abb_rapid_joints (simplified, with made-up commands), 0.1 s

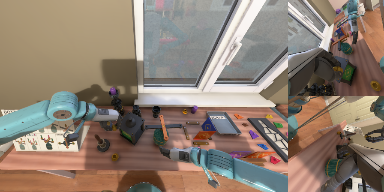R joints 13 62 -56 133 21 -34 -25, 319 -154 84, 52 -1 -86, 4 100 1, 96, tips 15 -16 121, 21 110 122, 4 110 123. L joints 56 59 -58 134 69 -64 5, 372 140 232, 0 -1 -100, -45 89 -1, 15, tips 15 -31 124, 21 -61 125, 4 -61 125. Torso joints 311. Base. Head 0 44. Camera 149 0 649, 72 0 -69, 0 -100 0
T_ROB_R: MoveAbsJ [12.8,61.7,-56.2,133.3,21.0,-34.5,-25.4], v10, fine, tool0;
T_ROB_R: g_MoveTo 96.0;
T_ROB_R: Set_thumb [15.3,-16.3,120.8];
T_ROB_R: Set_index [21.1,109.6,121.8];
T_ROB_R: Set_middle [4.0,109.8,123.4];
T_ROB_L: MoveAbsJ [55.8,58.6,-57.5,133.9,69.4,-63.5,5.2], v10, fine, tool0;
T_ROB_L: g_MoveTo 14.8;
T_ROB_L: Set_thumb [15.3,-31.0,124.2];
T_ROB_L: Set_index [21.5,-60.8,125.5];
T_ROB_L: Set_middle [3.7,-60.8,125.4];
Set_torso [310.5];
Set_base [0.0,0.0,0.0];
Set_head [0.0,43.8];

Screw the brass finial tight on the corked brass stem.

T_ROB_R: MoveAbsJ [2.3,50.0,-52.3,132.1,-1.6,-39.4,-20.6], v500, fine, tool0;
T_ROB_R: Set_thumb [15.3,-16.4,120.8];
T_ROB_R: Set_index [21.1,109.5,121.6];
T_ROB_R: Set_middle [4.4,110.0,123.4];
T_ROB_L: MoveAbsJ [60.0,45.6,-60.0,131.4,62.7,-71.0,14.5], v600, fine, tool0;
T_ROB_L: g_MoveTo 0.5;
T_ROB_L: Set_thumb [17.1,-46.6,119.2];
T_ROB_L: Set_index [20.6,-49.9,121.6];
T_ROB_L: Set_middle [4.2,-56.6,123.4];
